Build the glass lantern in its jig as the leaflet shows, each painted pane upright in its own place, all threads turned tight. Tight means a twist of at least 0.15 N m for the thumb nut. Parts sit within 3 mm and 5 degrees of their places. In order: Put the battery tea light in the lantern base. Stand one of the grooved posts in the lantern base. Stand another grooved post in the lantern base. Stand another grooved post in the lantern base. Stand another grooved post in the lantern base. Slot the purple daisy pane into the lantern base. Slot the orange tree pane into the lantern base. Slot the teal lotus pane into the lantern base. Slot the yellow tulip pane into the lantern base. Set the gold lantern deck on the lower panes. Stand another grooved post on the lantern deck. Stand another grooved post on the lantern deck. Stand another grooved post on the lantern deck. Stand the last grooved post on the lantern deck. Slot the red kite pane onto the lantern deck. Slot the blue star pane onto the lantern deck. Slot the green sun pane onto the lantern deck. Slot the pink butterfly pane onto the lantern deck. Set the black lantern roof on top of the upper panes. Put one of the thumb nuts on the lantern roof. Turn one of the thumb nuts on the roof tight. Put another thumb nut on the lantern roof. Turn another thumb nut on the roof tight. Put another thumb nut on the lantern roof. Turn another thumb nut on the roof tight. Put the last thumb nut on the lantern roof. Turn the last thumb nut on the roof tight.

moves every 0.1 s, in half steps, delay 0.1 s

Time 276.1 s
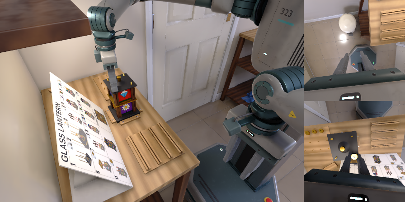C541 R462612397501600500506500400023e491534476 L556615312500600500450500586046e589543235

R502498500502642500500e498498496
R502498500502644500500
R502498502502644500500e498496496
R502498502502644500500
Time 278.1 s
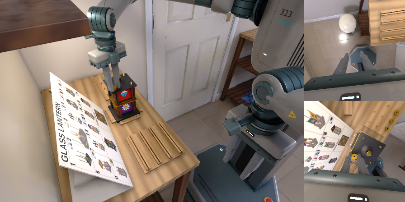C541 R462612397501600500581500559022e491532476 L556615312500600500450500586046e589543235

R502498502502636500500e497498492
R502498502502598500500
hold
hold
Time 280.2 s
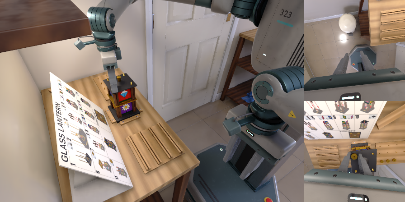C541 R462612397501600500463500593032e491533476 L556615312500600500450500586046e589543235

R504498500498358500500e498500496
R502498500498356500500
R502496500498356500500
R502496500500358500500
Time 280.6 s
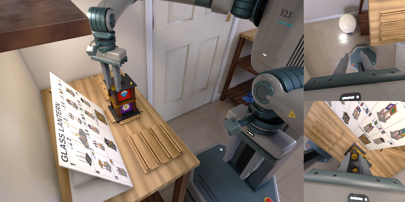C541 R462612397501600500403501525032e491533476 L556615312500600500450500586046e589543235

R502498500500358500500e497500492
R502498498500358500500
R502498498498356500500
R502498498498356500500
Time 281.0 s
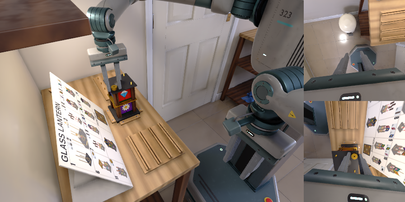C541 R462612397501600501416501446032e491534476 L556615312500600500450500586046e589543235

R504498500498356500500e498502496
R504498502498358502500
R504498500498358502500
R502498500498358500500e498500496
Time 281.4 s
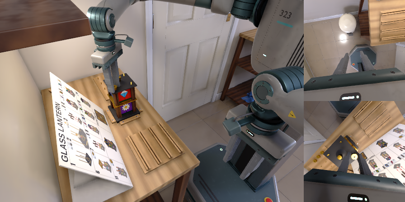C541 R462612397501600500483500401032e491534477 L556615312500600500450500586046e589543235

R502498500500356500500
R502498500500356500500
R502498500498356500500
R502498500498366500500e498500496
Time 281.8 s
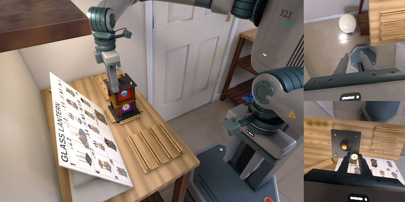C541 R462612397501600501562500421032e491535476 L556615312500600500450500586046e589543235

R502496500498404500500
R504496500500448500500
R504498498
hold
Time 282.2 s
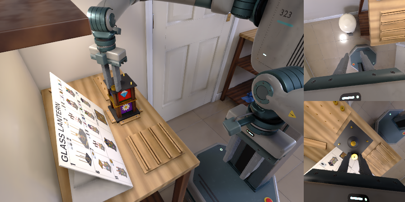C541 R462612398501600500588499453032e491534477 L556615312500600500450500586046e589543235

hold
R502498500
R502498500500524500482
R502498500500568500500
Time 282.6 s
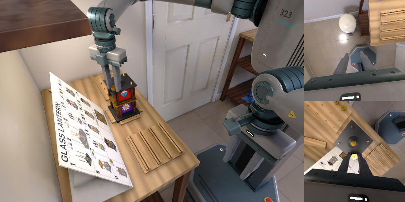C541 R462612397501600500587499452024e491534476 L556615312500600500450500586046e589543235

R502498500500610500500
R502498500502632500500
R502498500502640500500e497498492
R502498500502642500500
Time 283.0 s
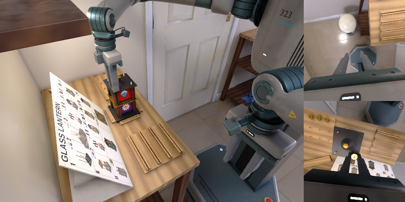C541 R462612397501600500537500407024e491535476 L556615312500600500450500586046e589543235

R502498500502644502500
R502498500502644502500e498496496
R502498500502644500500
R502498502502642500500
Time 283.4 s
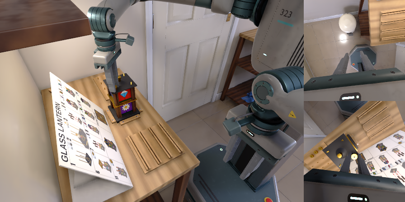C541 R462612397501600500466500406024e491535477 L556615312500600500450500586046e589543235

R502498502502642500500e497498492
R502498502502642500500
R502498502502644498500
R502498502502644498500e497498492
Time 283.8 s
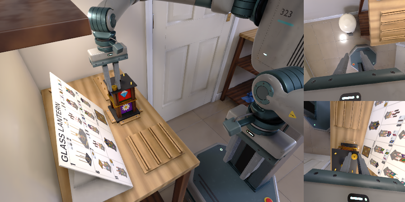C541 R462612397500600500404500471024e491534477 L556615312500600500450500586046e589543235

R502498502502644498500
R504498502502644498500e497494492
R504498502502644498500
R504498502502642498500
